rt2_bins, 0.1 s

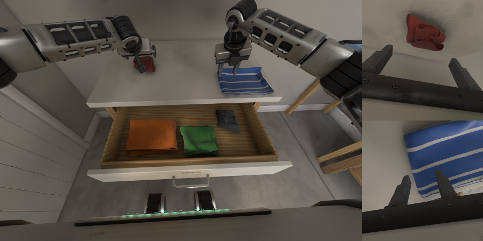R 580 -220 866, 20 -16 -97, -4 -99 15, 48. L 680 144 893, 73 5 -69, -7 100 0, 110. Base. Head -3 54. Camera 112 -4 1186, 58 -3 -81, -5 -100 0

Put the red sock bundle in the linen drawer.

0 128 128 128 128 128 128 145 129 128 127 128 128 128 1 128 128 128 128 128
